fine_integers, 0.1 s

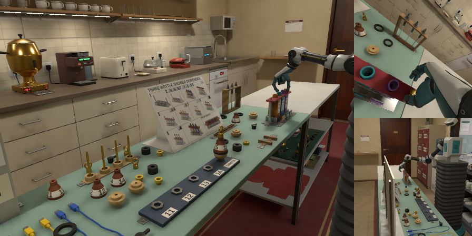R 536 -451 145, -14 2 -99, 99 -6 -14, 46, tips 15 12 125, 24 73 125, 7 74 125, -10 40 65, -21 39 58. Base. Camera 66 1138 459, 60 -74 -29, -78 -62 -3
53594,-45050,14488,-22093,-20718,1423,4612,1460,1239,12452,2385,7320,12524,658,7382,12531,-970,4037,6525,-2140,3901,5841,0,0,0

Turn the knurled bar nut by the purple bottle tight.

55623,-46080,14662,-22151,-20765,1373,3593,1580,2323,12450,2390,7327,12522,659,7369,12528,-972,3993,6558,-2104,3907,5850,-2,2,1
